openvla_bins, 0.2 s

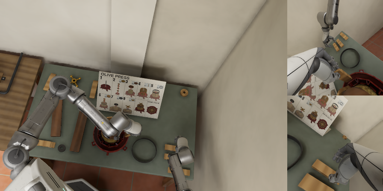R 209 323 1758, -11 41 91, 12 -90 42, 48, tips 13 19 134, 25 83 135, 7 83 135, -11 44 71. L -74 212 1598, -28 23 93, -95 -23 -23, 5, tips 16 -36 134, 25 -57 136, 7 -58 135, -11 -47 60. Base. Camera 1769, 11 -42 -90

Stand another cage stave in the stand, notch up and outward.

129 128 131 126 128 130 117 128 128 128 128 128 128 128 128 128 128 128 128 128 128 128 128 128 128 0 128 128 128 128 128 128 128 128 128 128 128 128 128 128 128
